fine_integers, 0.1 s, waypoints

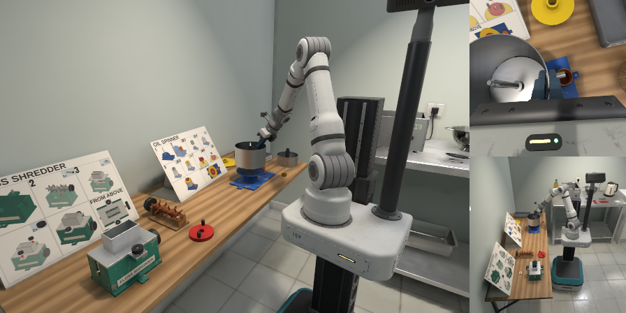R -225 -499 184, -1 -61 -79, -100 3 -1, 5. Base. Camera 801 279 542, -69 -65 -31, -68 73 -2
-22472,-49948,18406,18158,-18711,6241,487,0,0,0

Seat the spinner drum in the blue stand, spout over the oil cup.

-22472,-49956,17120,18340,-18599,6086,9,19,0,0
